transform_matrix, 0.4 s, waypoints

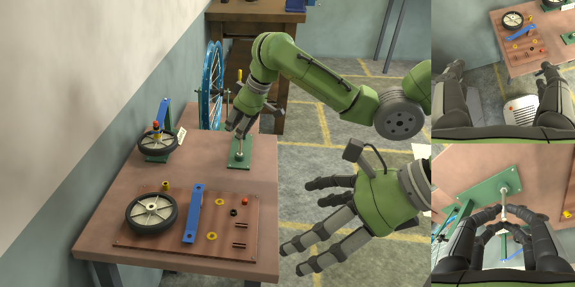R 492 -269 860, 31 -13 -94, 39 92 0, 3, tips 18 -8 146, 18 12 146, -18 5 146, -18 -5 146. L 341 134 957, 69 -17 -70, -28 -96 -5, 126, tips 18 74 147, 18 -74 147, -18 -74 147, -18 74 147. Base. Camera 420 490 1333, 14 -82 -56, -99 -17 -1
right matrix: -0.867 0.388 0.312 0.492 0.364 0.922 -0.134 -0.269 -0.340 -0.003 -0.941 0.860; gripper: 0.003; thumb: 0.018 -0.008 0.146; index: 0.018 0.012 0.146; middle: -0.018 0.005 0.146; ring: -0.018 -0.005 0.146
left matrix: 0.664 -0.285 0.691 0.341 -0.233 -0.957 -0.171 0.134 0.711 -0.048 -0.702 0.957; gripper: 0.126; thumb: 0.018 0.074 0.147; index: 0.018 -0.074 0.147; middle: -0.018 -0.074 0.147; ring: -0.018 0.074 0.147
base: 0.000 0.000 0.000

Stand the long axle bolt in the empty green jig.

right matrix: -0.867 0.388 0.312 0.492 0.364 0.922 -0.134 -0.269 -0.339 -0.002 -0.941 0.860; gripper: 0.008; thumb: 0.018 -0.010 0.146; index: 0.018 0.014 0.146; middle: -0.018 0.009 0.146; ring: -0.018 -0.009 0.146
left matrix: 0.663 -0.285 0.692 0.341 -0.233 -0.957 -0.170 0.133 0.711 -0.049 -0.701 0.957
